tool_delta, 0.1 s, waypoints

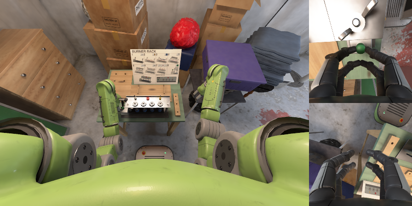R 327 649 386, 0 100 0, -94 0 -34, 26, tips 18 -21 147, 18 21 147, -18 21 146, -18 -21 146. L -265 711 340, 0 100 1, -8 1 -100, 17, tips 19 16 146, 18 -17 146, -18 -5 141, -18 5 142. Base. Head 0 62. Camera 796, 0 88 47, 100 0 0

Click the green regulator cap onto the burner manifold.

R500501500500500500501t500499500i500499500m500500500r500501500 L501500502499500501485t500473486i501538478m500524485r500476485 B501500500 E496500
